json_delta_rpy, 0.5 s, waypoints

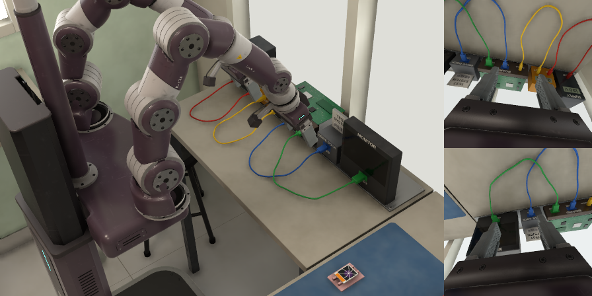R 443 -231 992, 36 -2 -93, 3 100 -1, 70. L 450 -1 992, 35 -1 -93, 3 100 0, 70. Base. Camera -346 -1136 2051, 39 63 -68, 81 -58 -7

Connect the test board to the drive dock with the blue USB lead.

{"done": true}
